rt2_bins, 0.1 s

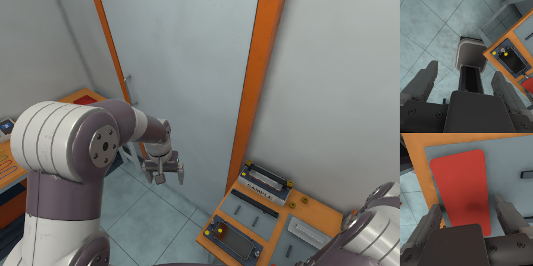R 166 -319 20, 1 0 -100, 88 -47 1, 91. L 390 136 326, 0 0 -100, 0 -100 0, 94. Base. Camera 23 2 900, 72 4 -69, 5 -100 0

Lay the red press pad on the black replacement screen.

0 128 128 128 128 128 128 76 128 128 128 128 128 128 0 128 128 128
